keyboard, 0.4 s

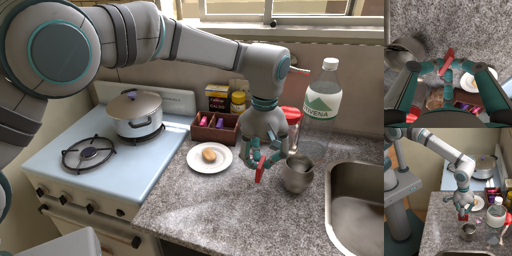R 143 512 541, 0 100 0, -89 0 46, 17, tips 0 -21 179, 15 10 179, -14 10 178. Camera 608, -5 58 81, 100 9 0

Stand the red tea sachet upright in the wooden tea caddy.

> a12 r62 w42 q2 x15
